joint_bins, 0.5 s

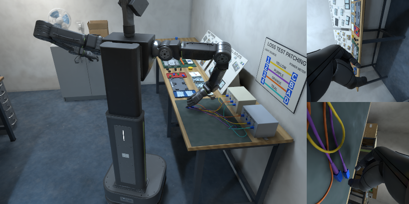R joints 5 96 -70 106 -42 64 -30, 141 -354 27, 19 70 -69, -97 26 0, 14, tips 13 21 104, 13 58 106, 5 37 62, -8 34 55, -18 33 50. L joints 51 129 -87 138 0 17 14, 312 386 218, 70 18 -69, -25 97 0, 13, tips 12 -22 104, 13 -58 106, 5 -37 62, -8 -34 56, -18 -33 50. Torso joints 760. Base. Camera -1170 -445 836, 83 21 -52, 24 -97 -1

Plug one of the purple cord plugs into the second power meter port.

127 120 128 118 124 131 125 44 128 128 128 128 128 128 128 128 128 128 128 128 128 128 128 128 128 128 128 128 128 128 42 128 128 128 128 128 128 128 128 128 128 128 128 128 128 128 128 128 128 128
